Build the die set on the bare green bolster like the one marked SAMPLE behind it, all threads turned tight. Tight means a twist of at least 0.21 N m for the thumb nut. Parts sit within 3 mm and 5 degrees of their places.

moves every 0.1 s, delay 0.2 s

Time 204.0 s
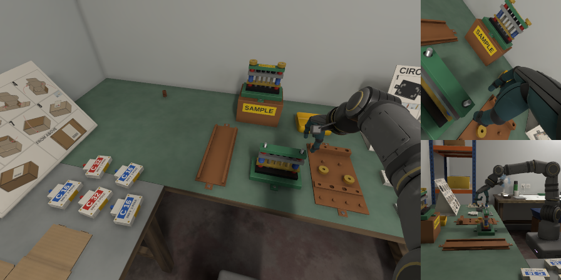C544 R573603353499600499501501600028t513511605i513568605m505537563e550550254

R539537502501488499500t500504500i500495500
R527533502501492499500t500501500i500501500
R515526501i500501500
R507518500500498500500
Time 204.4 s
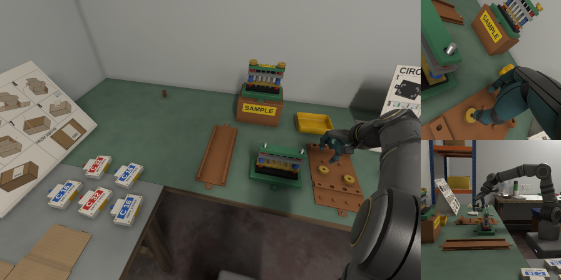C544 R590616353500600500484500599025t513513605i513565605m505537562e549553268

Rm499500500
hold
hold
R500500500
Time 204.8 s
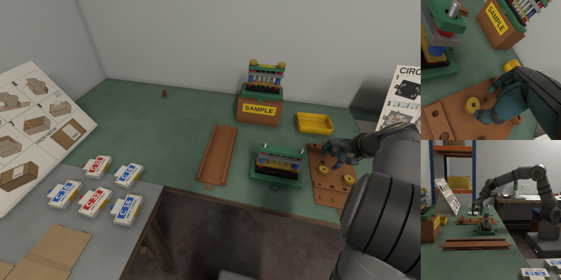C544 R594623353500600500480500598025t513514605i513565605m506537562e550555274

hold
R500501500
R500504500
R500510500
R500517500
R500523500
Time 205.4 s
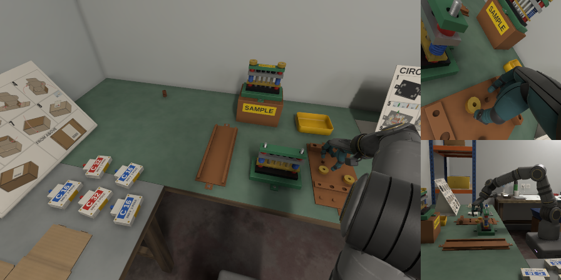C544 R593624353500600500480500598025t513514605i513565605m505537562e550555274

R500521500
R500517500
R500510500
hold
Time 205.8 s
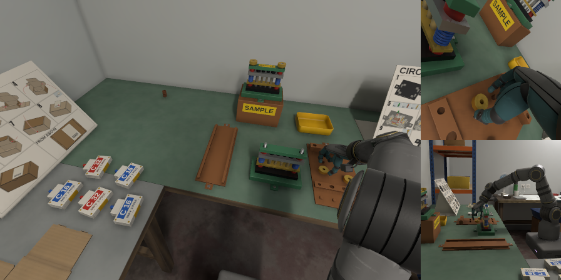C544 R593630353500600500480500598025t513514605i513565605m505537562e551556276

hold
hold
Rt500503500i500497500
Rt500505500i500495500
Rt500505500
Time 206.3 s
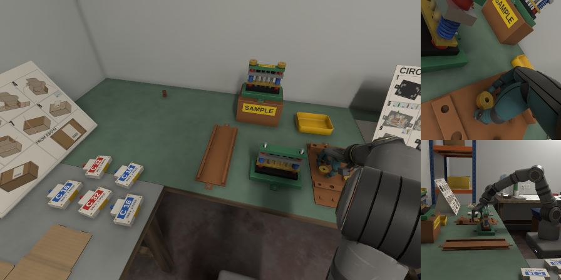C544 R593633353500600500480500598025t513514605i513565605m505537562e551557277

Rt500505500i500495500
Rt500505500i500495500
Rt500505500i500495500
Rt500505500i500495500
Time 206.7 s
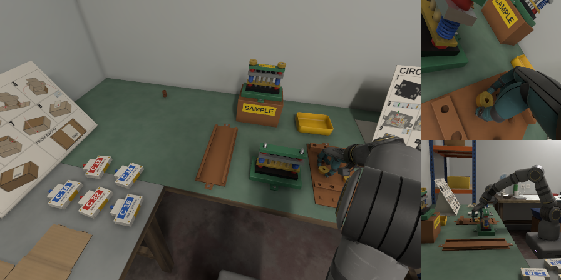C544 R593633353500600500480500598017t513519605i513560605m505537562e551557277

Rt500503499i500497499
Rt500507498i500493498m500500498
Rt500509497i501491497m501500497
Rt500510498i501490498
Rm500500497
Rt501509498m500500497
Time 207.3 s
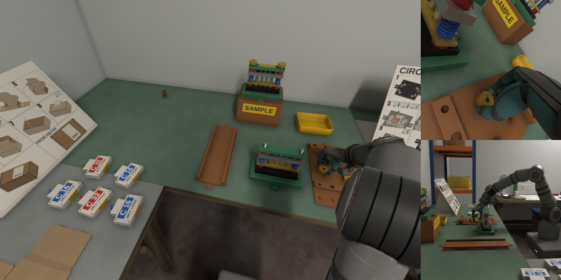C544 R593633353500600500480500598013t513521604i513557605m505537560e551557277

hold
hold
R500492500m500500497
R499482501500499500500
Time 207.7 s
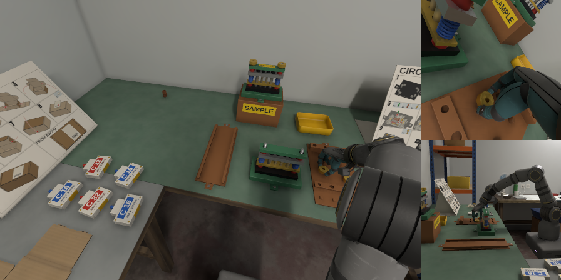C544 R593633353500600500480500598013t513522605i513557605m505537557e551557277

R495466501500496500500
R490454501500493500500m500500498
R482447501500487500500
R475448501500482500500
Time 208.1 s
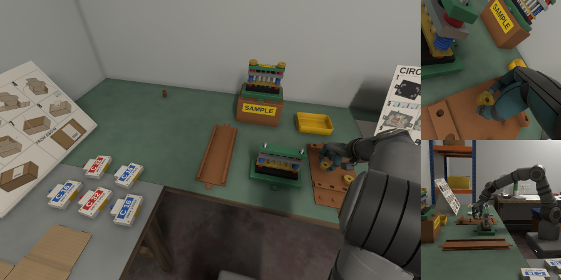C544 R592626354500600500477500597013t513522605i513557605m505537555e551556275

R470456501500478500500m500501499
R468464501500477500500
R467472501500476500500
R467476501500476500500
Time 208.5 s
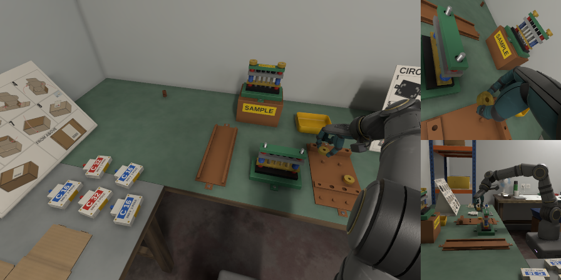C544 R584609354500600500458500591013t513522605i513557605m506537553e550554270

R467480501500476500500e495502508
R467484502500476501500
R467487502500477501500
R468489502500477501500
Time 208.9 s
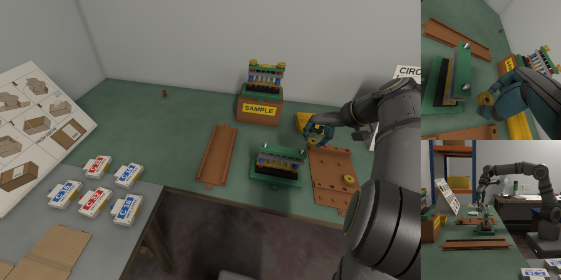C544 R572601354501600500434500575013t513522605i513557605m505538553e549554271

R468490502500477500500
R467492502499476500500
R467494501499476500500
R467496501500476500500
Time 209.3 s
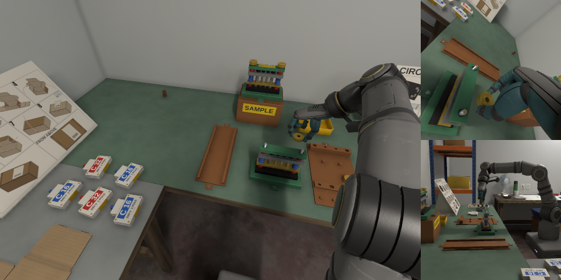C544 R561597355500600500416500554013t513522605i513557605m505538553e548555274

R468498501500476500500
R468500501500477501500
R471503502500479501500
R474506501500481501500
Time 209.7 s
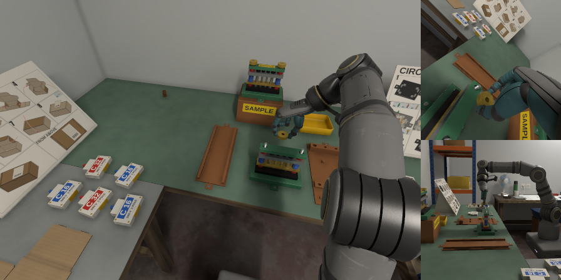C544 R549596355501600500404501528013t513522605i513557605m505538553e546557278

R482509501500487500500
R489510500500492500500
R496508500
hold
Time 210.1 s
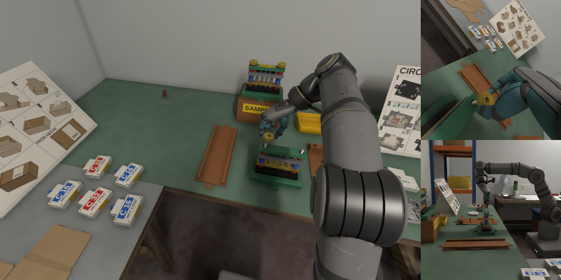C544 R541598355500600500400500508013t513522605i513557605m505538553e545559282

hold
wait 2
R501501499
R501503498
R501505498
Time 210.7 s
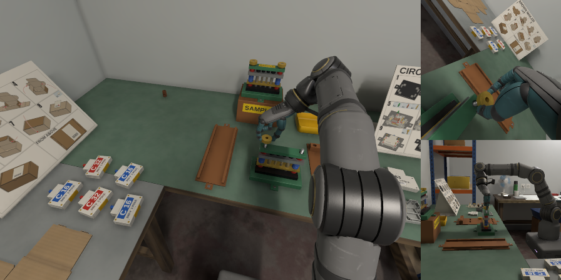C544 R540600355500600500400500506013t513522605i513557605m505538553e544559282

R500505499
hold
hold
R501500500
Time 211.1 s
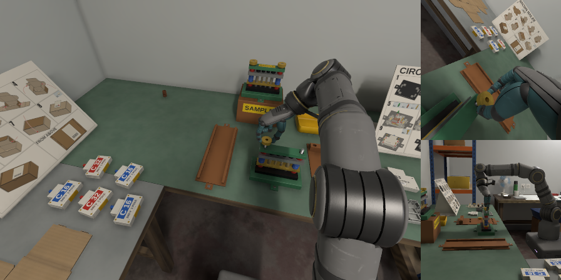C544 R540602355500600500400500506013t513522605i513557605m505538553e544559282

hold
hold
R501503500t501512497i502488497
R501505500500501500500t501513497
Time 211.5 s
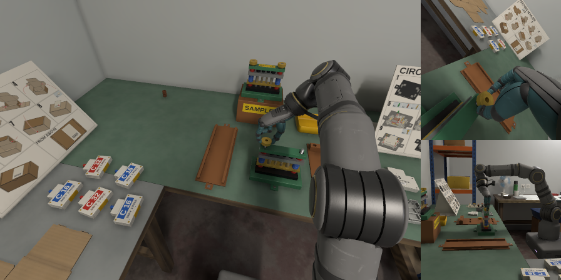C544 R540602355500600500400500506014t513521605i513557605m505538553e544559281

R500505500500507500500
R500503500500517500500
R500501500500534500500
R501500501500549500500
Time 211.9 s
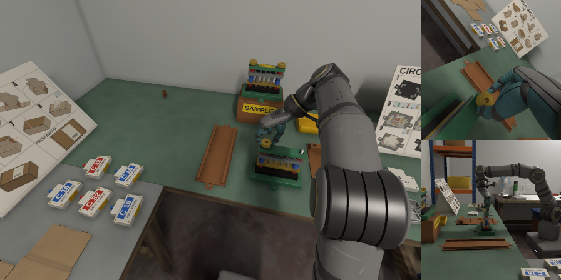C544 R540604355500600500401500511013t512521605i514557605m505538553e544559281

R501500500500559500500
R501501500500563501500
R501501500500564501500
R501501500500563500500t504513497
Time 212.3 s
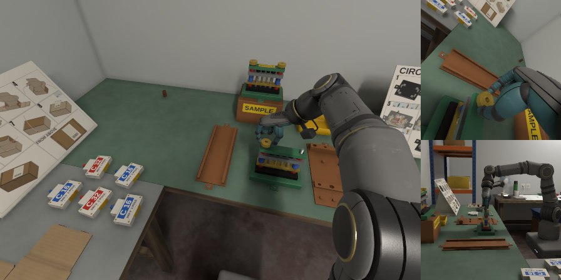C544 R540604355501600499422501562013t511522605i514557605m505538553e545553268

R501500501501561500500
R500500501502559499500
R500500501501560499500
R500500501501562499500
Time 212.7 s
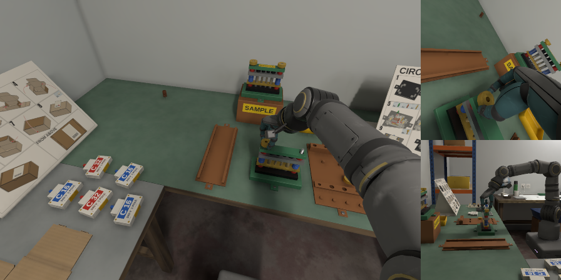C544 R541604355500600498484501599013t512523604i514558606m505538553e549550253

R501500502501565499500
R501500501501566499500
R501500501501566499500
R501500501500566499500
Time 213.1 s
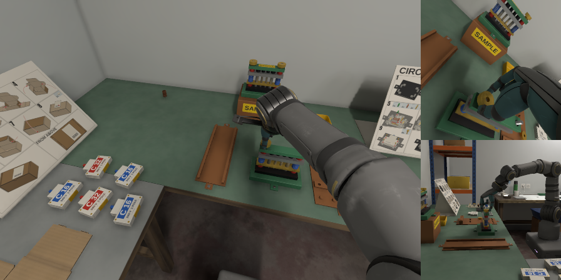C544 R540604355499600499553501585013t512523604i514558606m505538553e546550254

R501501501499566499500e471518553
R500501501499566499500
R500501501499565499500
R500501500499564499500t505512497i501487496
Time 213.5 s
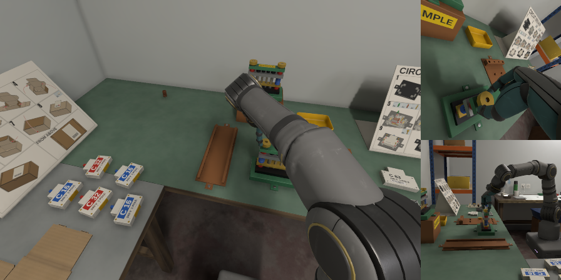C544 R541604355499600501597501524013t512522605i514557606m505538553e539553268

R500501500499550499500
R500501500499529500500
R500501500499512500500
hold
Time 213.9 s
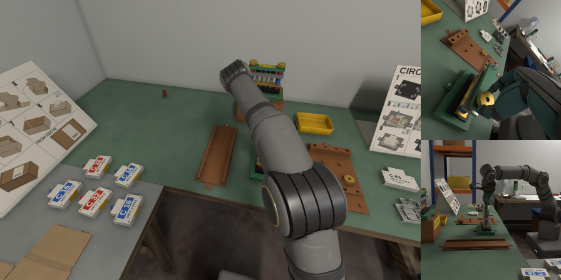C544 R540604355501600501591500458013t513522605i513558605m505538553e531563285

hold
hold
R500500500499497501500t502508498i501492498
R501500500499491501500t500502500i500498500
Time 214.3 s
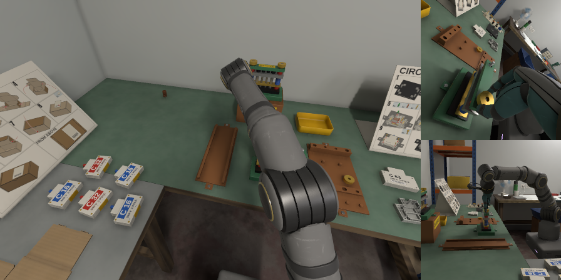C544 R540604355501600501588500453013t514522605i513558605m505538553e531566288

R501500500499473501500t500499500i500501500
R502500500499454500500t500498500i500501500
R502500500500440500500t500498500i501501500
R502499499500434500500t499498500i500502500
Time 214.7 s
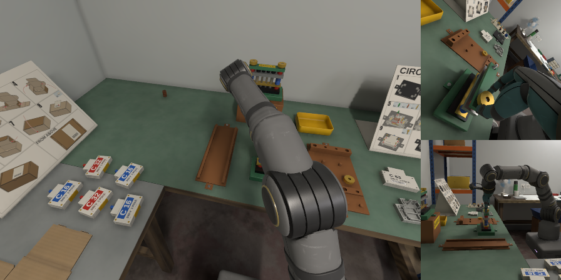C544 R540604355500600500595500469015t514521605i512560606m505538553e531563285

R501499499500432500500t499497500i500503500
R501499499500431500500i500502500
R501500500501432500500t499497500m500500501
R501500501501433500500t499499500m500499505
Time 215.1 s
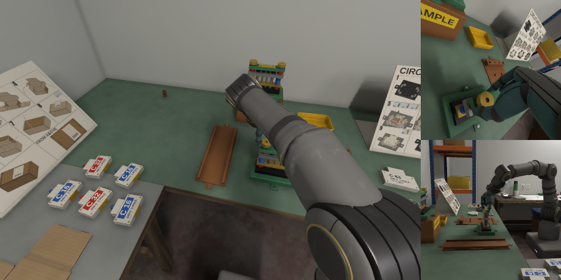C544 R541604355500600499590501544019t514518605i513562606m505538553e538553268

R501499501501435500500m500500505
R501499501501438500500m500500505
R502499501501440500500m500500505
R501499502501441500500
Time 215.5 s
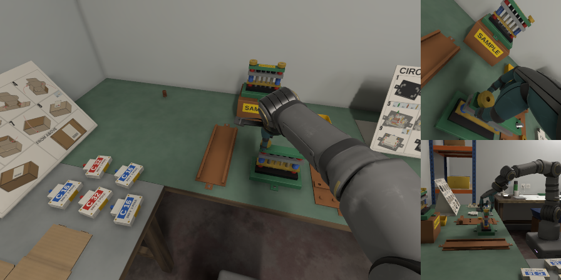C544 R540604355500600499532501595021t513517605i513562606m505537557e546550253

R501499502501440500500m500499503
R500498502501436501500
R499498502501433501500
R499498502501431501500
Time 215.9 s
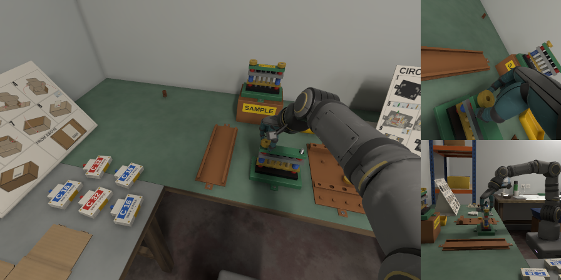C544 R541605355501600498464502593020t513517605i513562606m505536561e548550253

R499499502501431501500
R499499501501431502500
R500500500500441502500
R500501499500462502500
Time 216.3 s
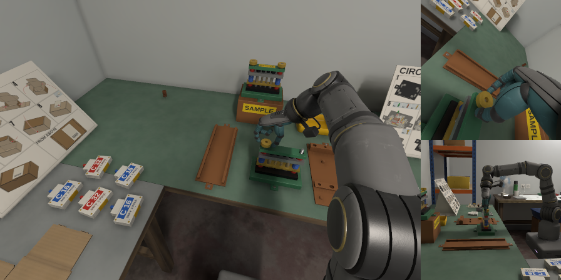C544 R540604355501600500408501539020t513517605i513562606m505536562e544554270

hold
hold
hold
R501500500
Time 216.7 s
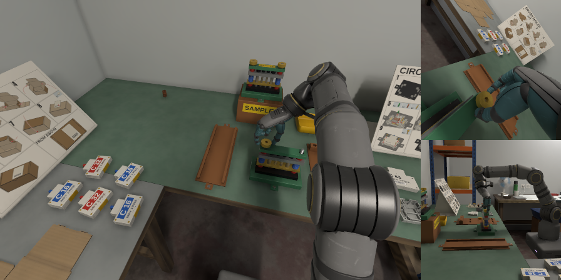C544 R540604355500600500400500497020t513517605i513562606m505536562e545560284

Rt500503500i500497500
Rt500506500i500494500
R501499500500501500500e496500501
R501499500500504500500t500501500i500494500
R500500500500510499500t500503499i500496499
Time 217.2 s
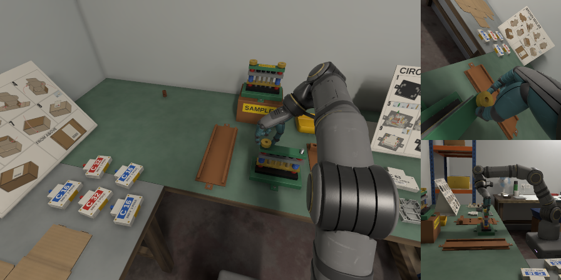C544 R540604355500600500400500497016t513519605i513559606m505536562e545560284

R501499501500527499500t501510498i501491498m500500499
R502499501500546500500t501516496i501487496m500500497
R502499500500560500500t502517495i502485495
R502499500500565500500t501515496i501486496m500500497
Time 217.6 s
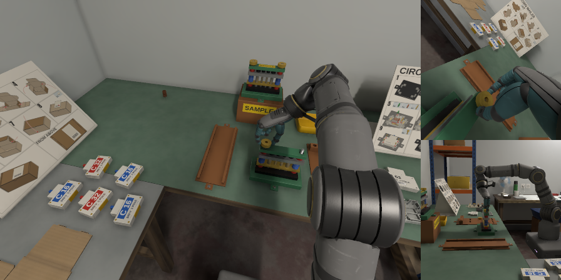C544 R541603356501600500401501516015t513520605i513557606m506536561e544558282

R502500499500566500500t501510498i501491498m500500497
R502500499500565500500t501511498i501490498
R501500500501563500500t501512497i502488497m500500497
R501499500501561500500t501513497i502485496
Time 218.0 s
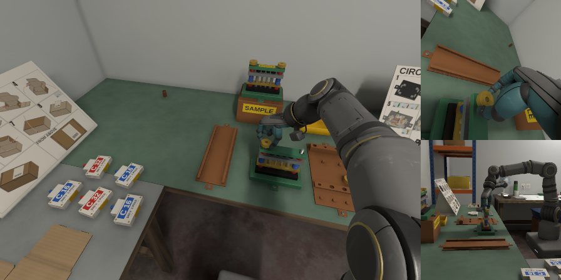C544 R542604355501600498440502580013t513521604i512558606m506536558e546551263

R500499501502560500500t501514496i503483495m500500497
R501499501502560499500i503482495
R501499501501562499500m500501498
R501499501501565499500i502483495
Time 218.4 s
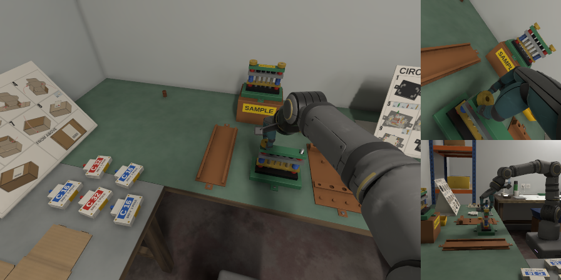C544 R542604355499600499507502600013t512522604i513558606m506536554e549549252

R501499500501567499500
R501499500500568498500
R501499500500568499500
R501499500499569499500t503516496
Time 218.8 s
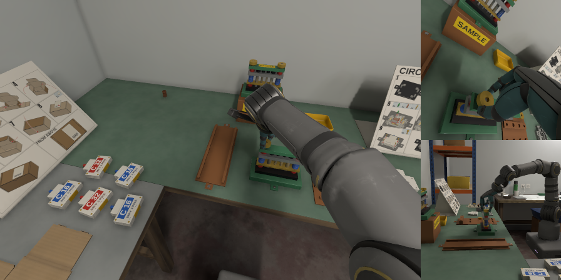C544 R542604355498600500573501568013t512522604i513557606m506537553e545550258

R501499500500569499500
R500500500499568499500
R500500500499560499500
R500500500499539500500
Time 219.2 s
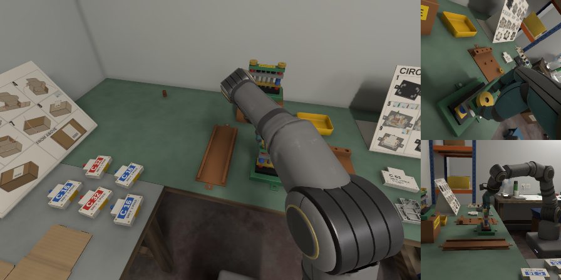C544 R542603355499600501600501495014t512521605i513557605m506537553e536556275

R501499500499519500500
hold
hold
hold
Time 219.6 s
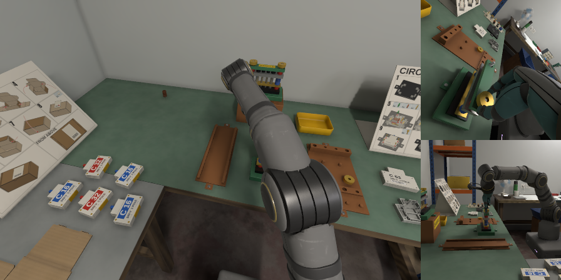C544 R541604355500600501588500453013t512521605i512557605m506537553e532564288

R501499500500497500500t503514496i502486496
R501499500500491500500t501506499i501494499
R501499500500473500500t500499500i500501500
R501499500500454500500i500501500
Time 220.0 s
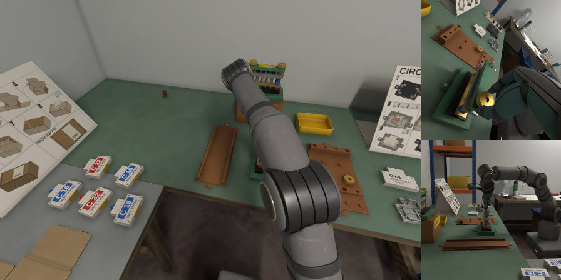C544 R542604355500600500589500454014t512521605i512557605m506537553e532564288

R501499500500440500500t499498500i500502500
R501500500500434500500t499498500i500502500
R501500500500432500500t499496500i500504500
R501500500500431500500m500499504
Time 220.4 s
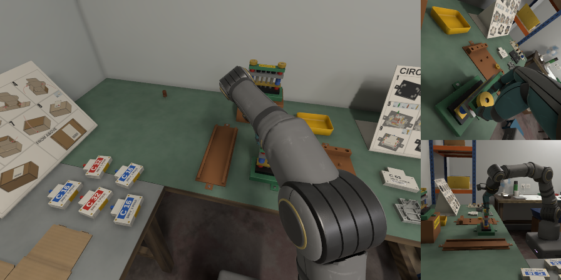C544 R542603355500600500600500505017t513519605i512559606m506537553e535557278

R501499500500432500500t500498500m500499506
R500499500501432500500t501500500m500499507
R501499501501435500500m500500505
R501499501501438501500m500500504
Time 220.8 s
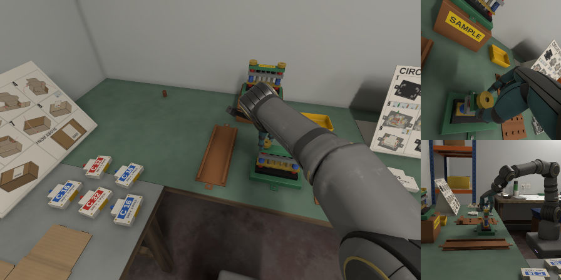C544 R542604355500600499566501576021t512516605i512562606m506536557e544550260

R502499502501440501500
R502499502501441501500
R502499502501440500500
R500498502501437500500
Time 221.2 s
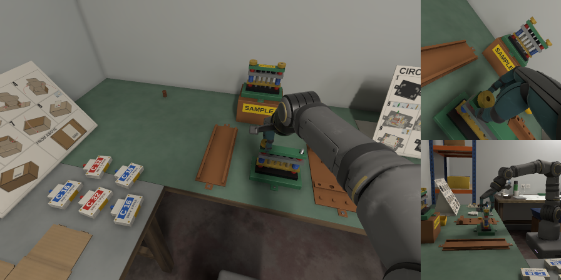C544 R542604355500600498498502600021t513516605i512563606m506536562e548549252

R499498502501433501500
R498498502502431501500e485513557
R499499502502431502500
R498499501501431501500
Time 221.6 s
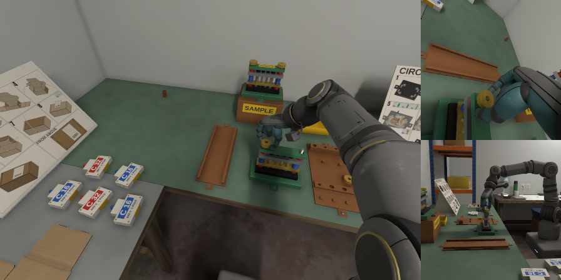C544 R542604355501600498431502573021t513516605i512563606m506536562e547550261

R500500500500441501500
R500501499499462501500
hold
hold
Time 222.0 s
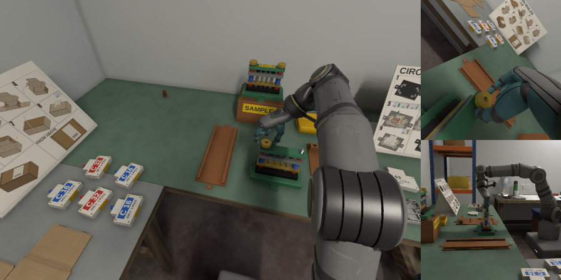C544 R541603356501600500400501506021t513516605i512563606m506536562e544558281

hold
R501500500500500500500
hold
Rt500503500i501496500
Rt500506500i501493500
R501499500500501500500t500506500
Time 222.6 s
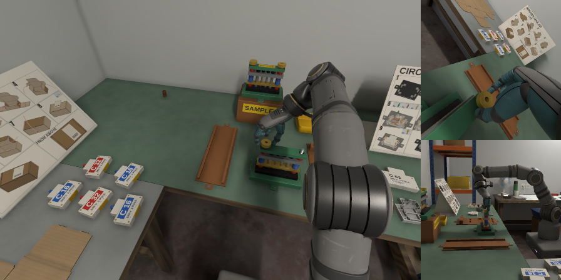C544 R541604356500600500400500497021t513516605i512563606m506536562e544560285

R501499500500504500500t500503500i500494500
R500499500500510500500t500504499i500495499
R500499500500527500500t500510497i501490497m500500498
R501499501501546500500t501516495i502485495m500500497
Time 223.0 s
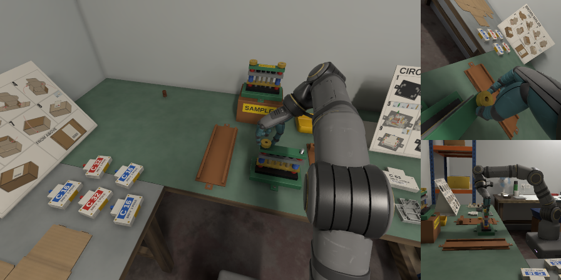C544 R541603356500600500400500500015t513519605i513558606m506536562e544560285

R502499500501560500500t502517495
R502499500501565500500i502486496m500500497
R502499499500566500500m500500497
R502499499500565500500t503516496
